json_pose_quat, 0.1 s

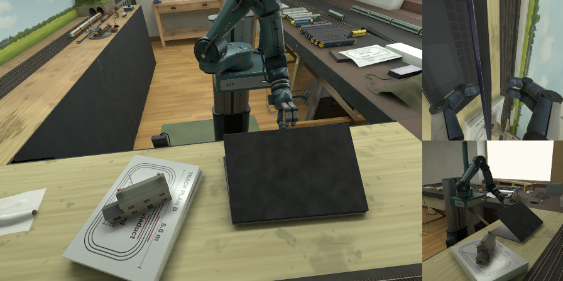R 455 91 183, 82 -2 -57, 57 -1 82, 38, tips 0 -26 107, 10 27 109, -10 26 109. Camera 918 -156 609, -72 1 -69, 9 99 -7
{"arm": {"position": [0.455, 0.091, 0.183], "rotation": [0.334, 0.632, 0.619, 0.325], "gripper": 0.038, "thumb": [0.000, -0.026, 0.107], "index": [0.010, 0.027, 0.109], "middle": [-0.010, 0.026, 0.109]}}

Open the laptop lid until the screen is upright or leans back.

{"arm": {"position": [0.475, 0.091, 0.209], "rotation": [0.351, 0.623, 0.611, 0.339], "gripper": 0.023, "thumb": [0.000, -0.021, 0.106], "index": [0.010, 0.026, 0.109]}}
